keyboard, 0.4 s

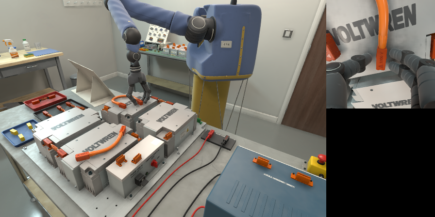R -139 515 988, 7 99 -9, 82 0 58, 34, tips 0 -29 177, 15 27 177, -15 28 178. Base. Camera 538, 0 50 87, 100 0 0

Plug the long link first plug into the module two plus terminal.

> a1 r4 x15 thumb 0 7 0 index 0 -5 0 middle 0 -6 0
